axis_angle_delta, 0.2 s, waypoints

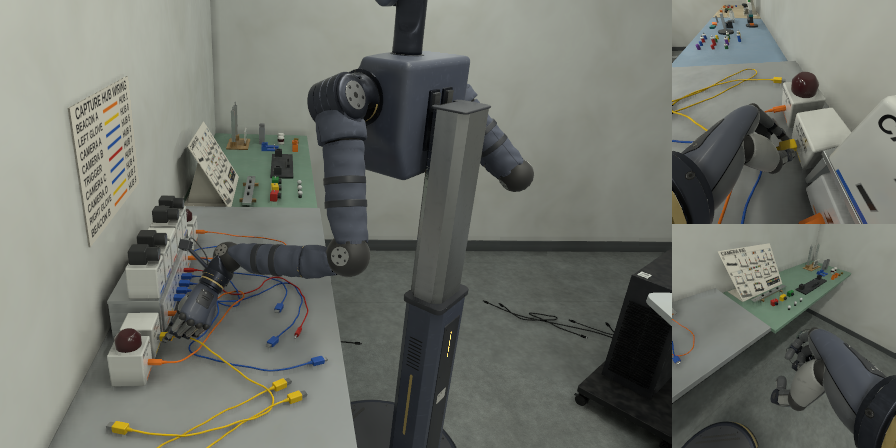R 264 -372 241, 19 49 -85, 93 -37 0, 17, tips 17 24 106, 17 69 108, 6 43 74, -10 40 66, -21 39 60. L 254 567 42, 43 46 -78, 74 -67 1, 1, tips 15 -34 124, 16 -59 126, 5 -40 64, -10 -38 59, -21 -38 54. Base. Camera -666 1125 776, 57 -72 -40, -77 -64 5

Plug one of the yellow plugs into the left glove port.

right position: 0.1 0.1 0.0; gripper: 1.7; thumb: 0.0 0.0 0.0; index: -0.1 0.0 0.0; middle: 0.0 0.0 -0.1; ring: 0.0 0.0 0.0; little: 0.0 0.0 -0.1
left position: 0.6 0.3 -0.1; rotation: 0.01 0.00 1.00 0.5; gripper: 0.0; thumb: 0.6 -3.9 -2.1; index: 0.9 4.2 -2.6; middle: 0.0 0.0 0.0; ring: 0.0 0.0 0.0; little: 0.1 0.0 0.0
base: 0.0 0.0 0.0
